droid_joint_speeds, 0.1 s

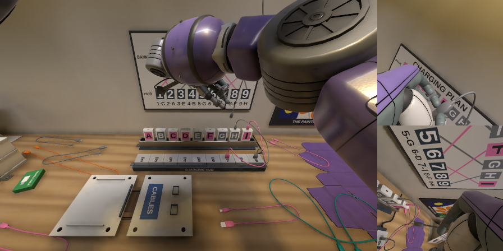R joints 148 -6 -122 53 77 -114 54, 599 -113 271, -36 -69 -63, 86 -51 7, 13, tips 15 27 125, 15 66 125, 6 43 75, -10 40 66. L joints 158 5 -75 85 55 -94 147, 559 -121 531, 67 -61 -42, -67 -74 0, 4, tips 18 -33 106, 18 -59 107, 6 -45 63, -10 -43 56. Torso joints 342. Base. Head 0 33. Camera 199 0 442, 84 0 -54, 0 -100 0

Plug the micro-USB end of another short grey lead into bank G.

[-0.40, -0.32, 0.30, -0.93, -0.61, 0.04, -0.50, 0.86, 0.000, 0.000, 0.000, 0.000, 0.000, 0.000, 0.000, 0.000, 0.000, 0.000, 0.000, 0.000, -0.01, 0.00, 0.00, 0.02, 0.00, 0.00, 0.01, 1.00, 0.000, 0.000, 0.000, 0.000, 0.000, 0.000, 0.000, 0.000, 0.000, 0.000, 0.000, 0.000, 0.004, 0.000, 0.000, 0.00, 0.00, 0.00]
